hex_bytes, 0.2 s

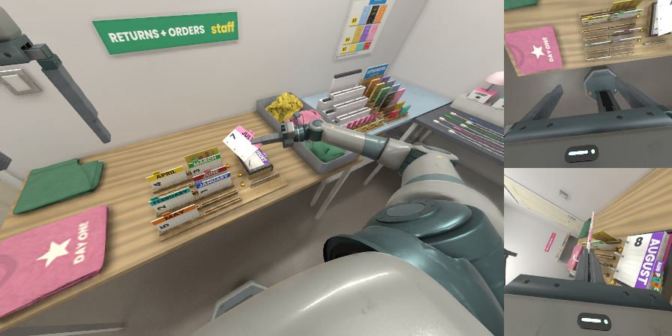R 9 461 554, -98 21 -3, 19 91 37, 2. L -325 184 210, 0 100 0, 89 0 46, 128. Base. Camera 1463, 0 75 66, 100 0 0

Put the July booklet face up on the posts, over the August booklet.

8208EB76A806903986FFF800800800800800800000800800800
